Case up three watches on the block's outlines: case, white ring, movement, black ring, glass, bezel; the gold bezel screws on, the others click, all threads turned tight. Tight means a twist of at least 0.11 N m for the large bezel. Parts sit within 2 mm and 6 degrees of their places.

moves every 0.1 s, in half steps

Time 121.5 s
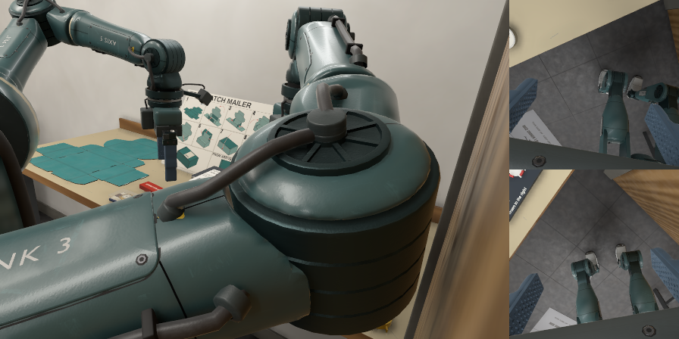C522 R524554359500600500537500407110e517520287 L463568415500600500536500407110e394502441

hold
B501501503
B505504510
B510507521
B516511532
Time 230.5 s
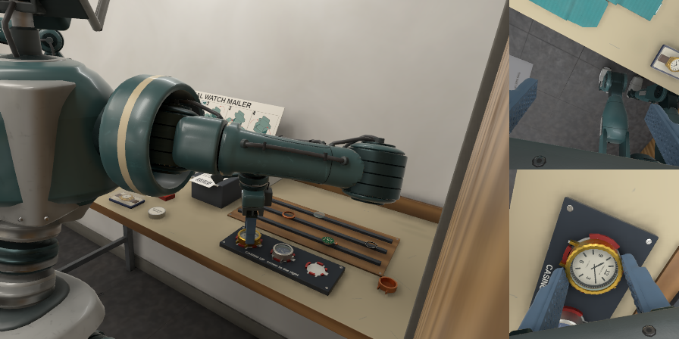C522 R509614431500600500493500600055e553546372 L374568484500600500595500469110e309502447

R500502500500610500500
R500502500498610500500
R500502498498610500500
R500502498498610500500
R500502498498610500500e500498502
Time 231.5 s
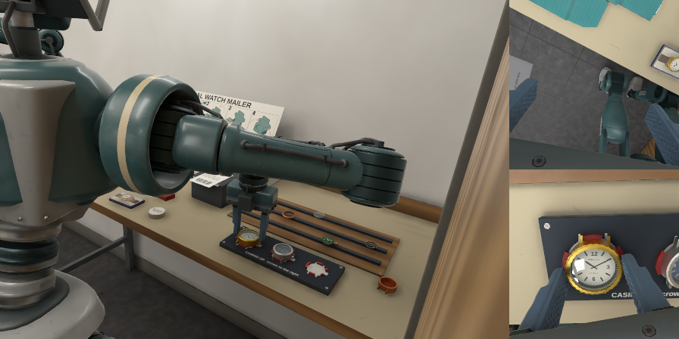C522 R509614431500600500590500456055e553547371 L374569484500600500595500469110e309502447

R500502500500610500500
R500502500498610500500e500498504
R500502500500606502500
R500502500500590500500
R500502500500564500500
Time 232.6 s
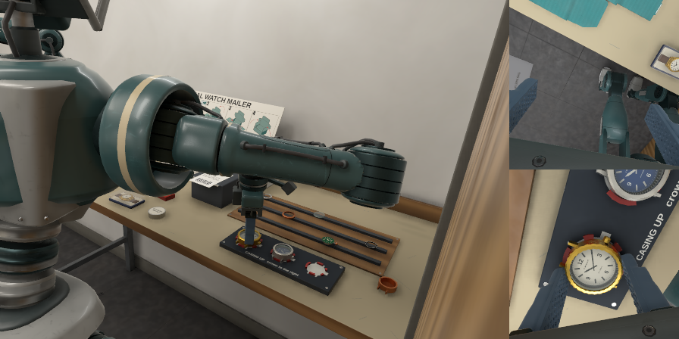C522 R509615431500600500503500400055e553547371 L374568484500600500595500469110e309502447

R500500500500486500500
R500500500500488500500
R500500500500494500510
R500500500500498500508
hold
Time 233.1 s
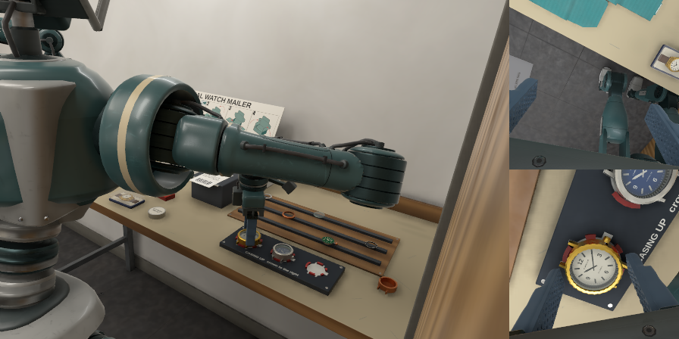C522 R509615431500600500510500400064e553547371 L374568484500600500595500469110e309502447

hold
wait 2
R500486500
R506474499500498500500
R529470489500492500500
R558476475500482500495
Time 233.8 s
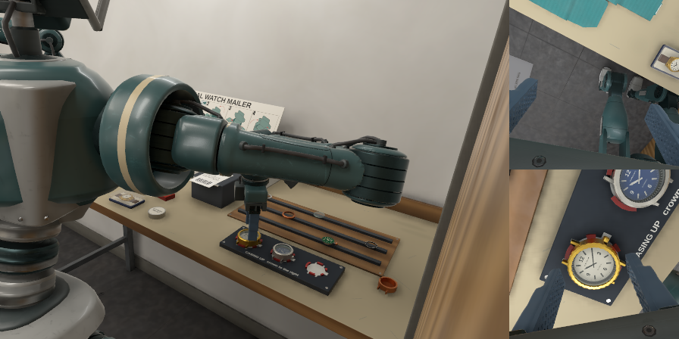C522 R511610430500600500512500401063e553545368 L374569484500600500595500469110e309502447

R587484462500472500500
R606494454500466500493
R616500451500464500500
R618500451500464500497
R618500451500462500500e476482440
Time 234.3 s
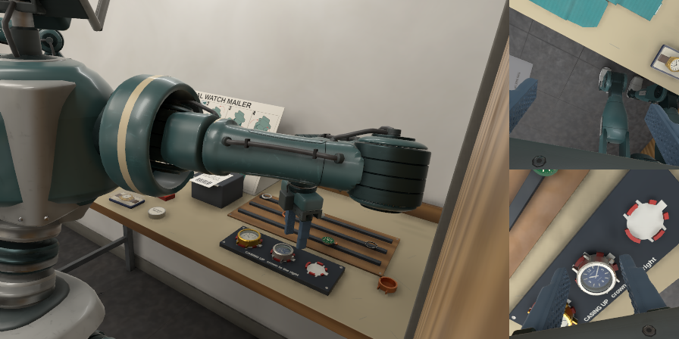C522 R538608419500600500540500408051e547536346 L374568484500600500595500469110e309502447

R618500451500462498500
R618502451500462498500
R616502449500462498500
R616500451500462500500
R614500451500464498500
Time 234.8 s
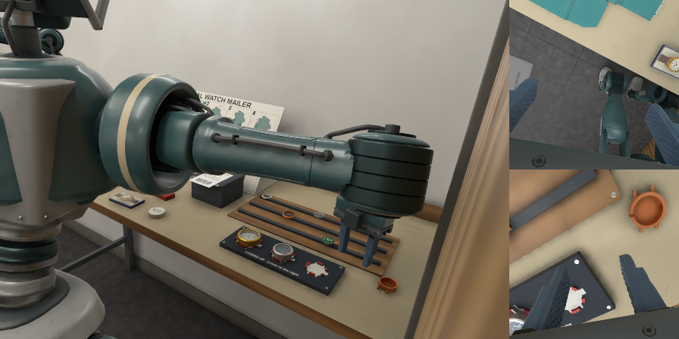C522 R568609406499600500568501427051e543533338 L374569484500600500595500469110e309502447

R593506459500470498500
R568510472500478498500
R535508487500486500500
R512504495
R500500500
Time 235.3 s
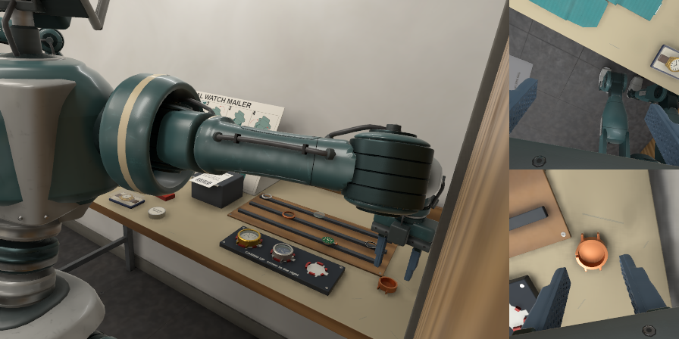C522 R583610399499600501579501439051e544533339 L374568484500600500595500469110e309502447

hold
hold
hold
R498520504500518498497
R499538506500534500500
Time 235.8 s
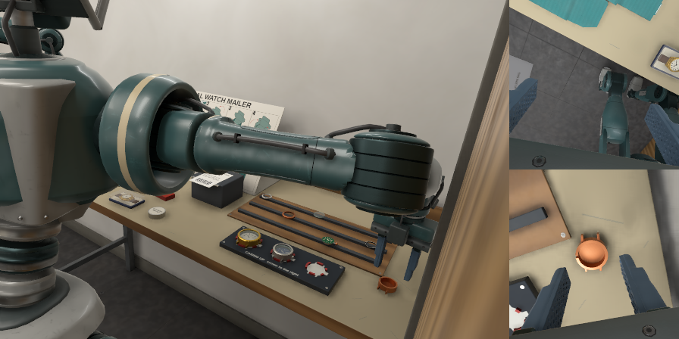C522 R583611399500600500577500436051e544533340 L374568484500600500595500469110e309502447

R499542506500526500500
R500532502500510500500
R500524500
R500516500
hold
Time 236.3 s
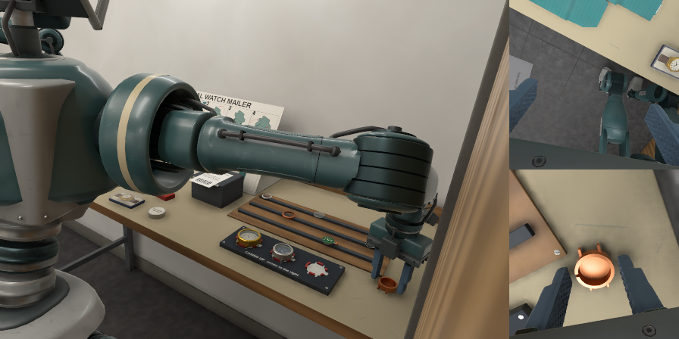C522 R583619400500600500568500427048e546535342 L374568484500600500595500469110e309502447

R500502500500500500485
hold
hold
hold
hold
hold
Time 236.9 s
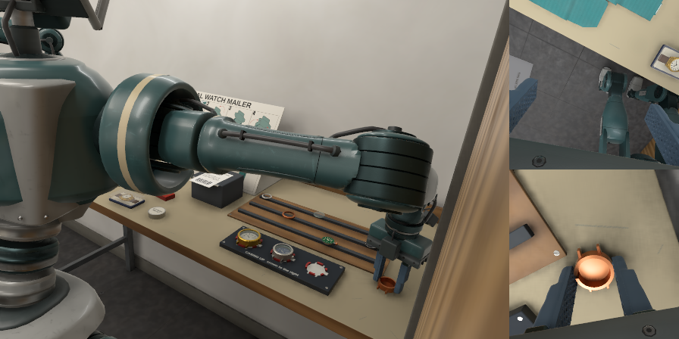C522 R583620400500600500568500427037e546535343 L374568484500600500595500469110e309502447

R500486500500500500495
R498472500500496500500
R490464501500474500500
R480466504500450500500e493502485
R472478507500424500500
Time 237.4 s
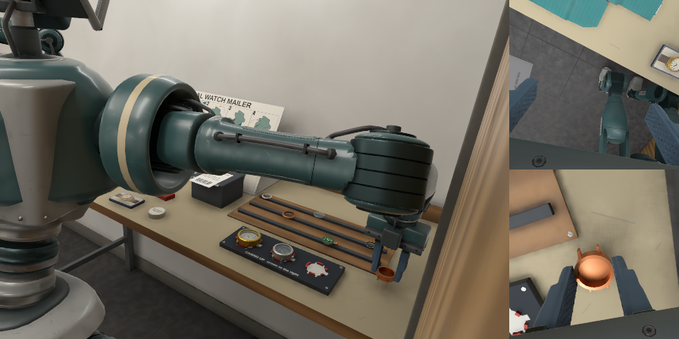C522 R581613401500600500584500446037e544534340 L374569484500600500595500469110e309502447

R465492507500408500500
R461500508500400500500
R461500508500396500500
R463500507500398500500
R463500507500398500500
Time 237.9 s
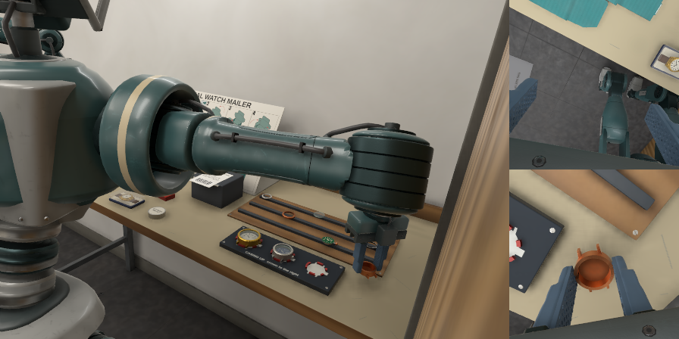C522 R571612403500600500594500534037e543533338 L374568484500600500595500469110e309502447

R461500508500398500500e498504496
R461500508500398500500
R463500507500398502500
R463500507500398502500
R461500508500396500500
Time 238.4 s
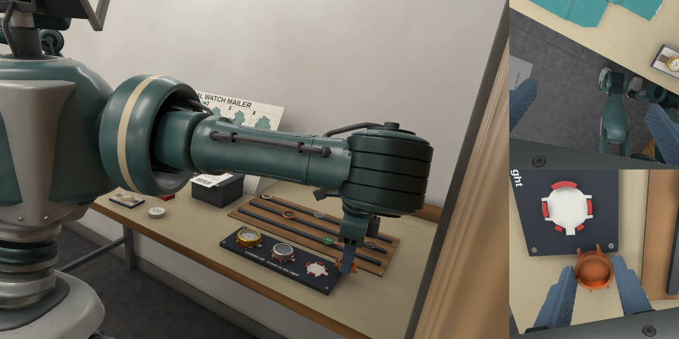C522 R560612405500600500529500596037e542532337 L374568484500600500595500469110e309502447

R463500507500398500500
R463500507500398500500e500504498
R461500508500398500500e500506500
R461498508502398500500e500502502
R462500505500400502500e500500500
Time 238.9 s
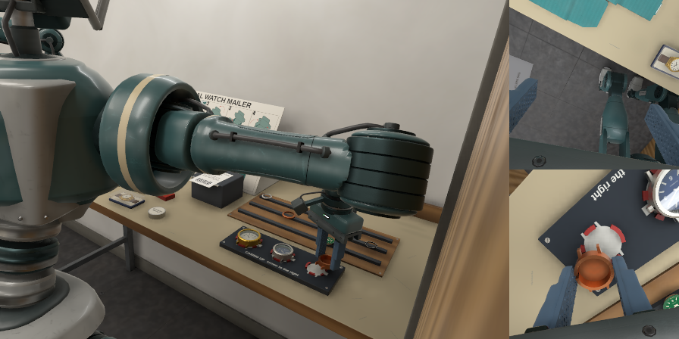C522 R550612407500600500441500581037e542532336 L374568484500600500595500469110e309502447

R470500507500416502500
R478502504500440500500
R488508503502468500500
R496518500
R500514500
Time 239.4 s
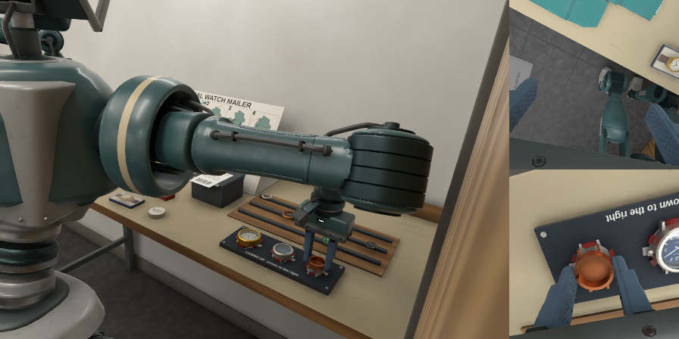C522 R546615407500600500415500553037e543532337 L374568484500600500595500469110e309502447

R500504500
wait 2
R498500498
R494500499
R496500500
R502500502
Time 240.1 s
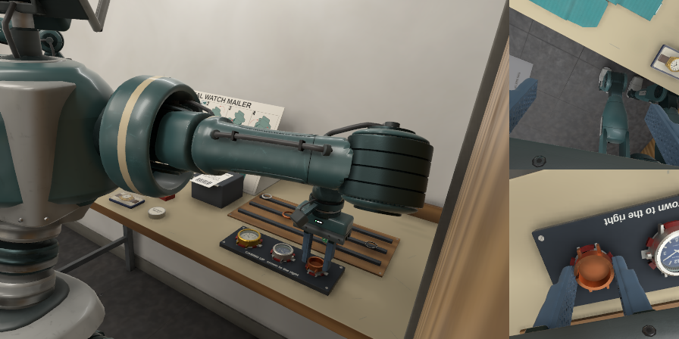C522 R546615407500600500416500554037e543532337 L374568484500600500595500469110e309502447

hold
hold
hold
R502498500
R504500500
hold
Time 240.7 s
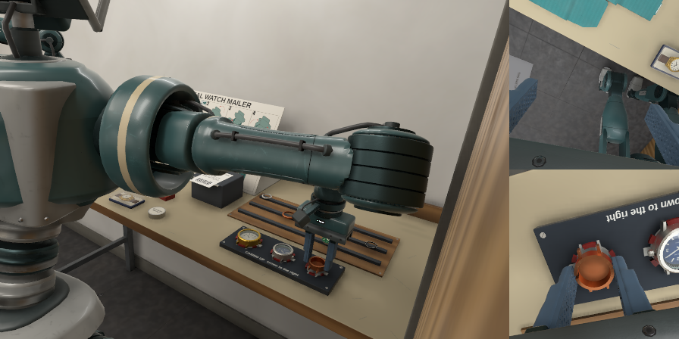C522 R547615407500600500416500554037e543532337 L374568484500600500595500469110e309502447

hold
hold
R500504500
R500510500
R500512500
R500508500
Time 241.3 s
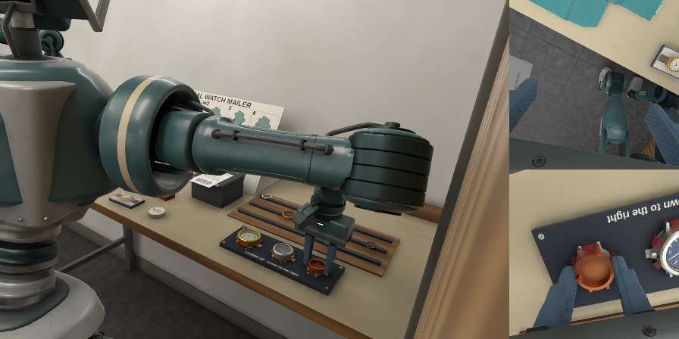C522 R547616407500600500416500554037e543532338 L374568484500600500595500469110e309502447

R500506500
hold
hold
R500506500500500500510
R500506500500500500505
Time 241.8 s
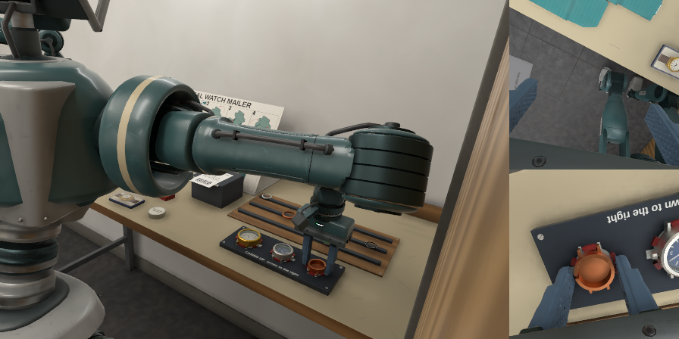C522 R547617407500600500416500554046e543533338 L374569484500600500595500469110e309502447

hold
hold
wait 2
R500498500
R500496500500500500491
hold
